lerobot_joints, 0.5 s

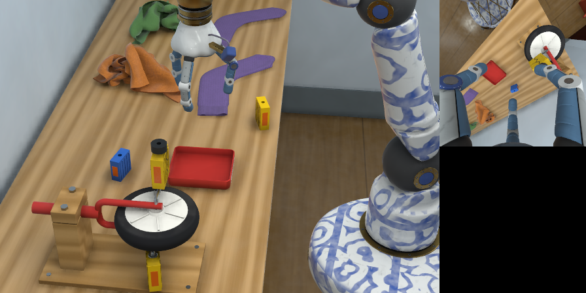R joints -29 11 -34 85 5 86 -31, 473 1 366, -1 -1 -100, 89 45 -1, 89, tips 0 -57 147, 43 25 147, -43 25 147. Torso joints 460. Base. Camera 117 1136 1091, 22 -78 -58, -96 -27 0
{"j1.pos": -28.9, "j2.pos": 10.7, "j3.pos": -33.7, "j4.pos": 85.3, "j5.pos": 5.4, "j6.pos": 86.1, "j7.pos": -31.4, "grip.pos": 62, "thumb_x.pos": 0.0, "thumb_y.pos": -56.9, "thumb_z.pos": 147.0, "index_x.pos": 43.4, "index_y.pos": 24.8, "index_z.pos": 147.0, "middle_x.pos": -43.4, "middle_y.pos": 25.2, "middle_z.pos": 147.0, "t1.pos": 459.9, "forward.pos": 0.0, "left.pos": 0.0, "turn_left.pos": 0.0}

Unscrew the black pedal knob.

{"j1.pos": -31.7, "j2.pos": 23.8, "j3.pos": -36.0, "j4.pos": 74.5, "j5.pos": 13.3, "j6.pos": 85.9, "j7.pos": -5.5, "grip.pos": 42, "thumb_x.pos": 0.0, "thumb_y.pos": -38.6, "thumb_z.pos": 147.0, "index_x.pos": 31.0, "index_y.pos": 17.9, "index_z.pos": 147.1, "middle_x.pos": -31.0, "middle_y.pos": 18.2, "middle_z.pos": 147.1, "t1.pos": 460.6, "forward.pos": -0.1, "left.pos": -0.1, "turn_left.pos": 0.0}
